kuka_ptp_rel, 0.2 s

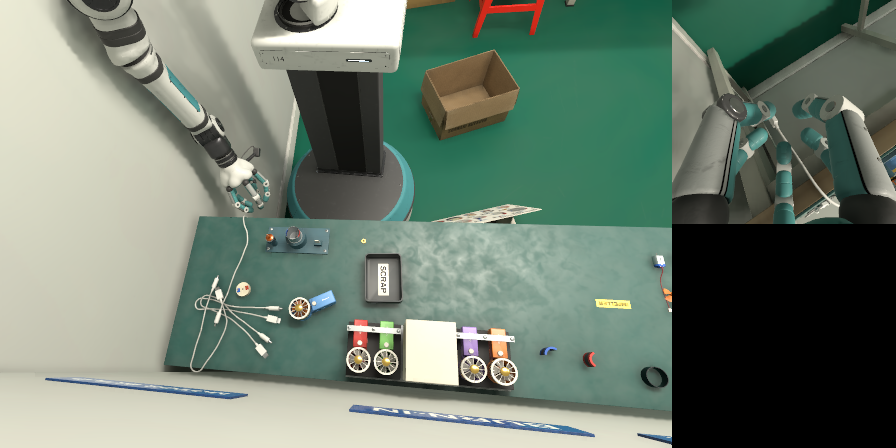R joints 54 67 119 93 32 -166, 362 -186 735, 40 35 -85, 85 20 49, 39, tips 0 -28 147, 27 -9 147, 16 22 147, -16 22 147, -26 -8 147. Torso joints 783. Base. Camera 775 255 1681, -36 -18 -92, -16 98 -13

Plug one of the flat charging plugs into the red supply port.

PTP_REL {A1 -1.59, A2 0.75, A3 -1.94, A4 3.29, A5 -0.01, A6 -0.17}
GRIP(39.7)
